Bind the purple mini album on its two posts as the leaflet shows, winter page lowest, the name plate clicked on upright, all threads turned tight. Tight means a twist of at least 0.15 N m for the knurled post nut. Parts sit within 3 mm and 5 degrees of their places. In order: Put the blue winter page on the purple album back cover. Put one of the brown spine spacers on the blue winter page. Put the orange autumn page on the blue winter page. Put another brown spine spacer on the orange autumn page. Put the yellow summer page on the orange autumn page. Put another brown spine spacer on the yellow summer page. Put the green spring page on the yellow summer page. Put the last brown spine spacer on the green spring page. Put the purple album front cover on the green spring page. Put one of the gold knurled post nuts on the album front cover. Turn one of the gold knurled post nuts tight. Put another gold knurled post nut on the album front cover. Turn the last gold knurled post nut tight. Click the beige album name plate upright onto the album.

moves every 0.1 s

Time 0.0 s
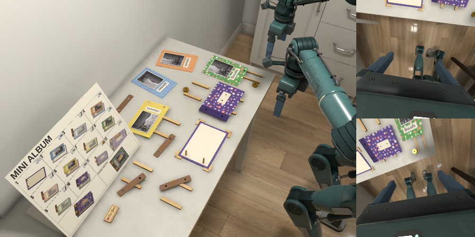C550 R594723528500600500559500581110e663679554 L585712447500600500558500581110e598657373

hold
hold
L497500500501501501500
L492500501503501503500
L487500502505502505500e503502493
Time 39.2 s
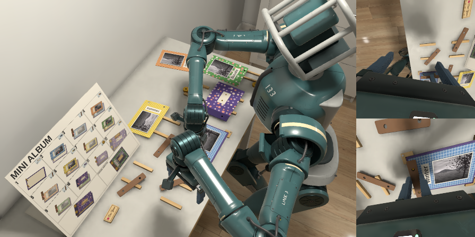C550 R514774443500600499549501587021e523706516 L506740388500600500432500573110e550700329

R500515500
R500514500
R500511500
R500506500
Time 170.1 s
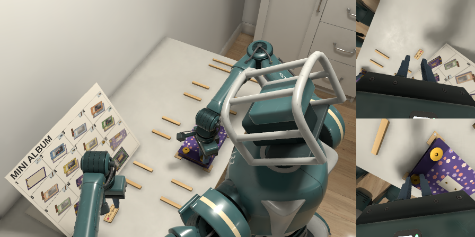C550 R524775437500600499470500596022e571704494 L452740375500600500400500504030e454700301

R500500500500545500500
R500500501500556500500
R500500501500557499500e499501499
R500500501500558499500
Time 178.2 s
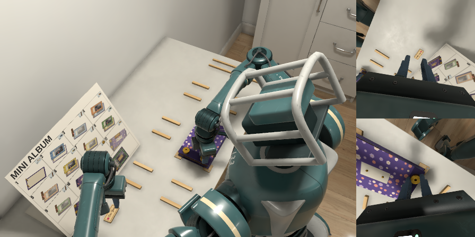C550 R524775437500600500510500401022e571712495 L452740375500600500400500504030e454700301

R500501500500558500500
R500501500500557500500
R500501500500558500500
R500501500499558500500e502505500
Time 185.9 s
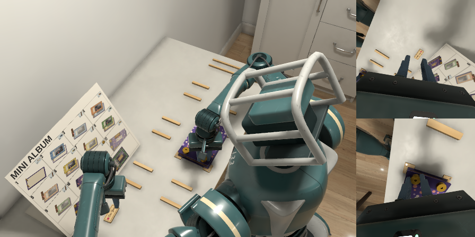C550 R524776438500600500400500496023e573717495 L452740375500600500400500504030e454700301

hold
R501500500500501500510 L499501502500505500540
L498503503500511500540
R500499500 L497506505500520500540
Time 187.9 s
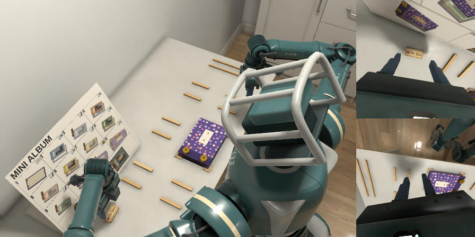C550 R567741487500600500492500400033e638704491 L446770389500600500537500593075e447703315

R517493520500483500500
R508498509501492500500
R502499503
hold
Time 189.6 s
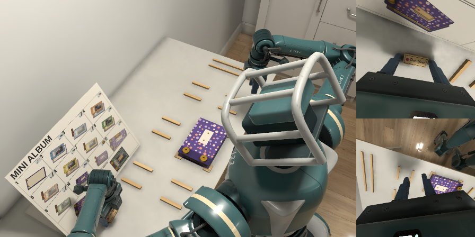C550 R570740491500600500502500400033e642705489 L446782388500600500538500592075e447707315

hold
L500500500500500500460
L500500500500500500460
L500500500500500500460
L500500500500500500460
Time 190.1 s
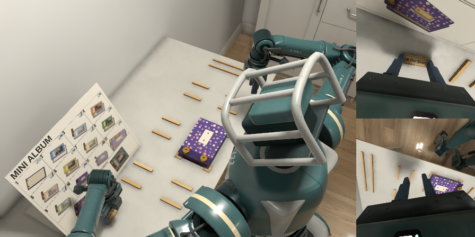C550 R570740491500600500502500400033e642705489 L446782388500600500538500592060e447707315

L500500500500500500490
L500500500500500500490
L500500500500500500490
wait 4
L500494500
L501487501
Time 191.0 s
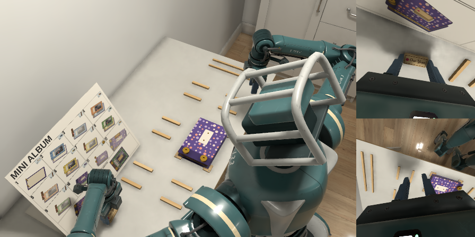C550 R570740491500600500502500400033e642705489 L446781388500600501538500592059e447707315

L504479504
L508474508e499490504
L518476517500501500500e495490515
L527482525e492490525
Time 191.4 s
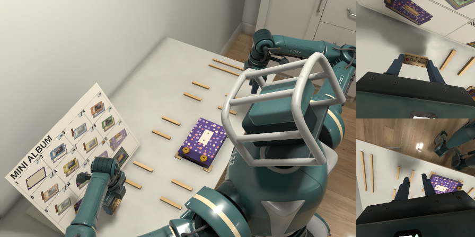C550 R570740491500600500502500400033e642705489 L451771393499600501539500592059e446704317

L534489530500502499500e491492535
L536492533e492493541
L538493534500502500500e494492546
L537493534
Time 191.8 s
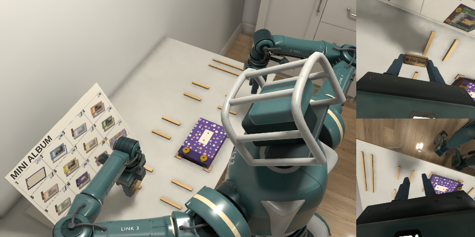C550 R570740491500600500502500400033e642705489 L466767407499600500541500591059e442700335

L537495534500501500500
L537496534501501499500
L538497533501502500500
L538498534
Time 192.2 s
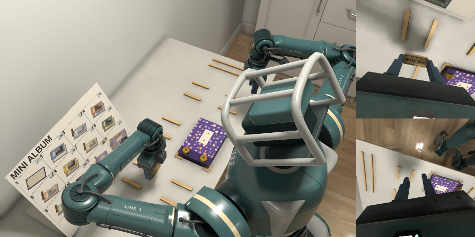C550 R570740491500600500502500400033e642705489 L482766421499600500543500590059e443698355

L538499534500502500500
L537500534e516496547
L537501534501502499500
L538502534
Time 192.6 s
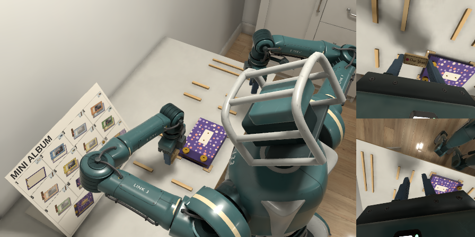C550 R570740491500600500502500400033e642705489 L496766434500600500545500589059e450697377

L537503533500501500500
L537504534500502500500
L537505534
L538506533501502500500
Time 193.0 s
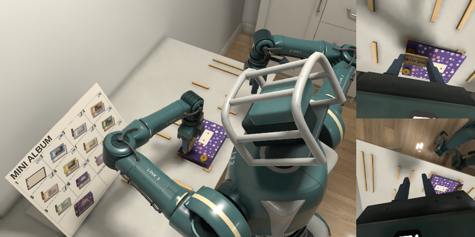C550 R570740491500600500502500400033e642705489 L514768450500600499547501588059e462700395

L537506532
L533506530501501500500
L524504523501501500500
L515503515
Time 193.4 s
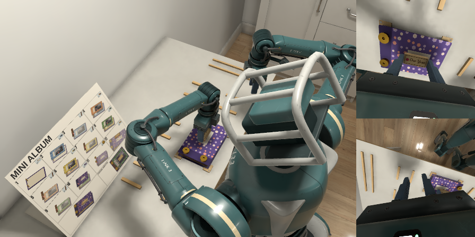C550 R570740491500600500502500400033e642705489 L527770462500600500548500588059e475703407

L507501507
hold
L500500500
hold
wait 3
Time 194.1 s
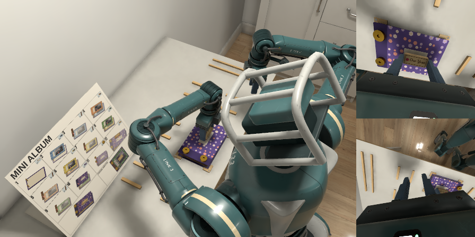C550 R570740491500600500502500400033e642705489 L528770463500600500548500588059e477703408

L499505500
L499510499
L499511499500499500500
L500510499
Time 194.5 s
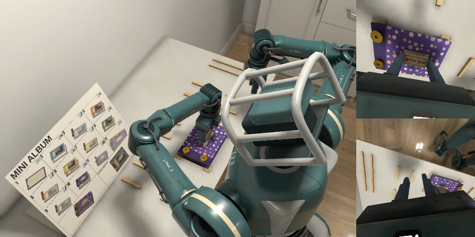C550 R570740491500600500502500400033e642705489 L528773462500600500548500588059e477705408

L500509500
L500507500
L500508500
L500510500
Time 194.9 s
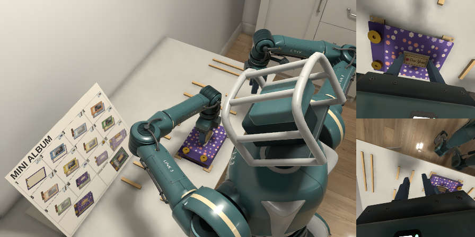C550 R570740490500600500502500400033e642705489 L528775462500600500547500588059e477706408

L500512500
L499513500
hold
hold
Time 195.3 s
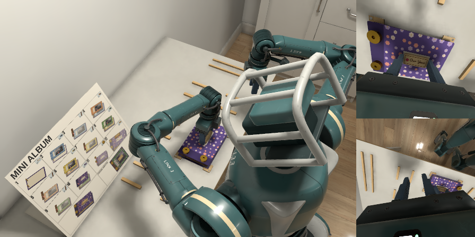C550 R570740490500600500502500400033e642705489 L528776462500600501548499588059e477706408

L500508500
L500503500
L500499500
L500496500
L500495500
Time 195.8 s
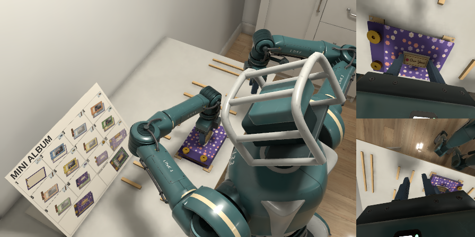C550 R570740491500600500502500400033e642705489 L528776462500600501548500588059e477706408

hold
hold
hold
hold
L500500500
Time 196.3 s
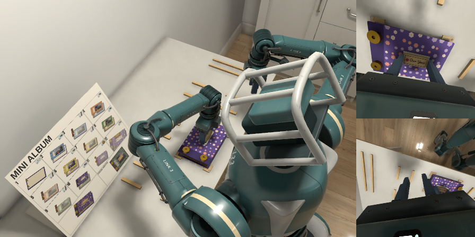C550 R570740491500600500502500400033e642705489 L528775462500600501548500588059e477706408

L500502500500500500510
L500502500500500500509
hold
L500497500
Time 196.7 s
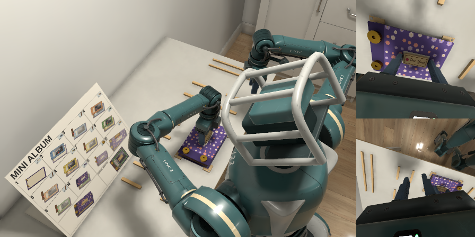C550 R570740491500600500502500400033e642705489 L528775462500600501547500588068e477706408

L501491499
L504478498
L508467496
L512460494
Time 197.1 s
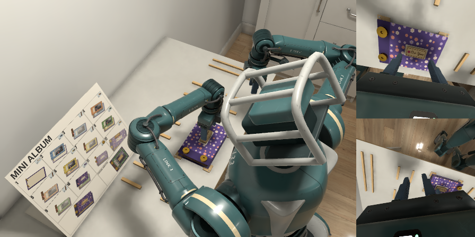C550 R570740491500600500502500400033e642705489 L530765461500600501547499588068e477702408

L514460492
L511470494
L507481496499500500500
L503491498
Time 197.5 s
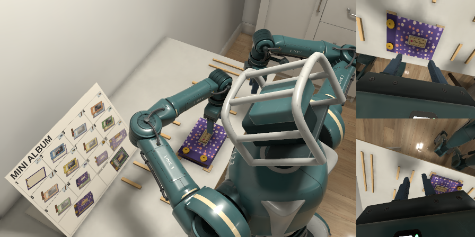C550 R570740491500600500502500400033e642705489 L534753459500600500548500588068e479695408

hold
hold
hold
hold
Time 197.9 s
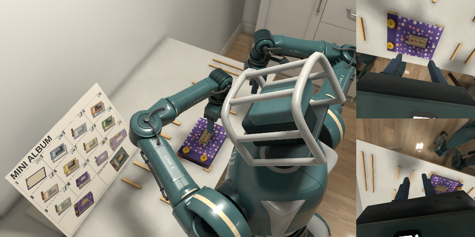C550 R570740491500600500502500400033e642705489 L534753459500600500547500588068e479694408

hold
hold
hold
hold
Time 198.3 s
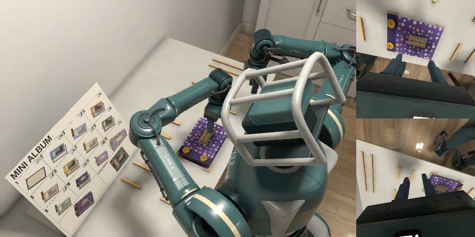C550 R570740491500600500502500400033e642705489 L534753459500600500548500588068e479694408

done
